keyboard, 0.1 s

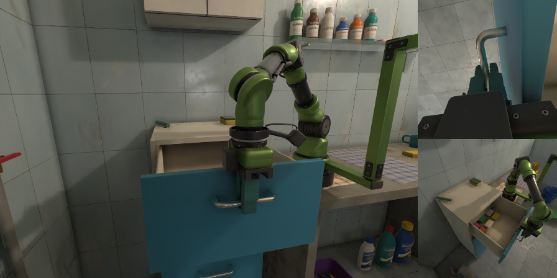R 71 212 344, 0 100 1, -21 -1 98, 10. Camera 337, 0 22 97, 100 2 0

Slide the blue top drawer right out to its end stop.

> s3 x10
